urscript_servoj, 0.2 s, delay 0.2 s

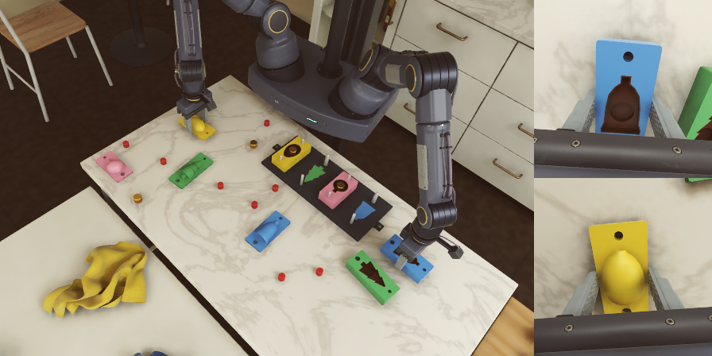R joints 25 38 16 121 -62 34 -39, 378 -258 880, 0 0 -100, 99 -14 0, 57. L joints 21 44 -31 85 9 42 29, 421 518 887, 0 0 -100, 97 -23 0, 58. Torso joints 591. Base. Camera 1134 477 1956, -52 -31 -79, -57 82 5
servoj([0.4410, 0.6591, 0.2830, 2.1074, -1.0813, 0.5902, -0.6794]) # right
rq_move(123) # right
servoj([0.3609, 0.7642, -0.5453, 1.4839, 0.1641, 0.7343, 0.5034]) # left
rq_move(121) # left
set_torso([0.591])
set_base([0.000, 0.000, 0.0000])

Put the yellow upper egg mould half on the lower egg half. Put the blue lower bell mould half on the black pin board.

servoj([0.2266, 0.5162, 0.3487, 2.1825, -0.8718, 0.7038, -0.2611]) # right
rq_move(145) # right
servoj([0.2493, 0.5582, -0.5339, 1.6413, 0.0080, 0.7800, 0.3082]) # left
rq_move(144) # left
set_base([0.000, 0.000, -0.0004])
